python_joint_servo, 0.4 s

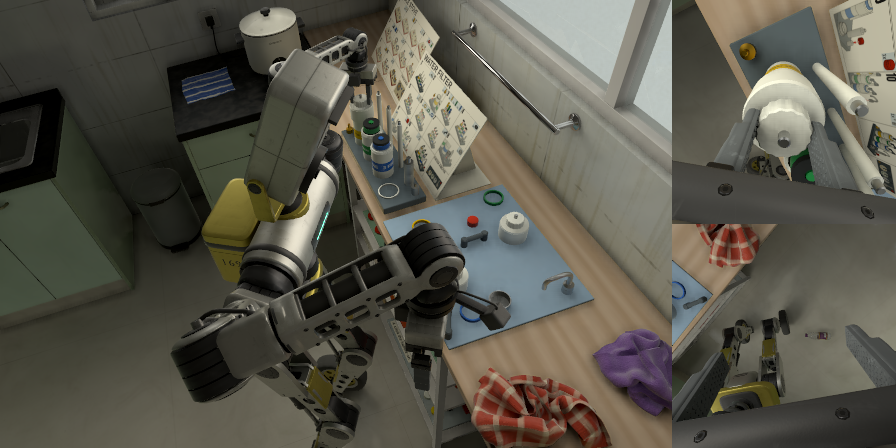R joints -16 138 44 92 -42 102 -146, 368 -269 479, 0 0 -100, 0 -100 0, 110. L joints 80 130 -89 71 -82 86 28, 6 720 199, 0 0 -100, 100 -5 0, 46. Torso joints 446. Base. Camera 412 -639 1158, -26 63 -74, 96 26 -12
right.servo_j([-0.284, 2.406, 0.762, 1.612, -0.741, 1.784, -2.557])
right.gripper.move(0.110)
left.servo_j([1.399, 2.270, -1.556, 1.237, -1.424, 1.495, 0.482])
left.gripper.move(0.046)
torso.move(0.446)
base.move(0.000, 0.000, 0.000)

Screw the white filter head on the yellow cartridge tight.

right.servo_j([-0.284, 2.403, 0.760, 1.617, -0.743, 1.781, -2.555])
left.servo_j([1.441, 2.267, -1.554, 1.235, -1.461, 1.521, -0.389])
left.gripper.move(0.040)
torso.move(0.447)
